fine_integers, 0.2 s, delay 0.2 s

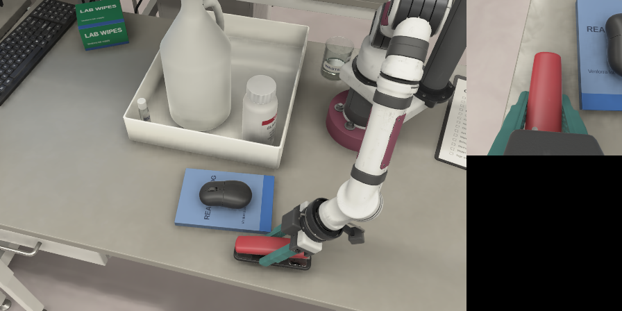R 410 142 49, 37 -36 -86, -71 -71 -1, 35. Camera 682 401 826, -36 -49 -79, -81 59 0
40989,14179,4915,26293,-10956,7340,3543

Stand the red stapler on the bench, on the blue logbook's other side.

45887,7058,8596,26399,-10679,7263,2400
